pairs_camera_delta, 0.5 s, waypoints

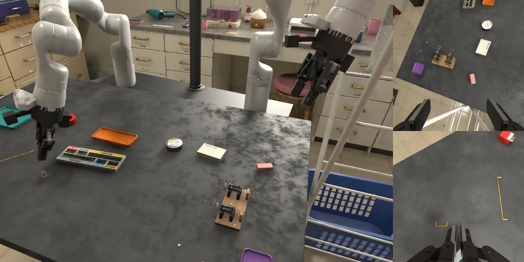R -427 56 778, -31 88 35, -56 -47 68, 6. L 242 -80 647, -37 85 38, 5 -39 92, 85. Camera 536, 1 -83 -56

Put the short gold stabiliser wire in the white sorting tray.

R: position x=-12 y=+11 z=+6 rotation rx=+2.3 ry=+2.9 rz=-2.6 grip=+2 | L: position x=+0 y=+0 z=+0
